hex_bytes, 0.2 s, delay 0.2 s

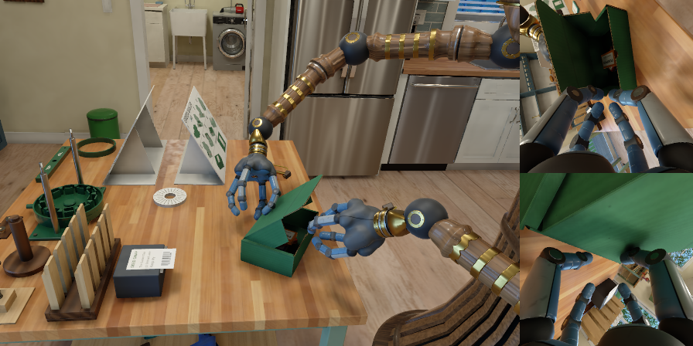R 7 647 961, -7 62 -78, -43 -72 -54, 75, tips 0 -47 179, 47 0 179, 0 47 179, -47 0 179. L 183 587 782, -60 58 55, 78 58 24, 20, tips 0 19 179, 20 0 179, 0 -20 179, -20 0 179. Base. Camera 748, 2 48 88, 100 -5 0

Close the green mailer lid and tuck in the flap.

8047FE7FB8008008009DF80080080080C7EE8048008008008008008009678247F48C37D779DFB28007C68007D68008038008408038317FE803800800800
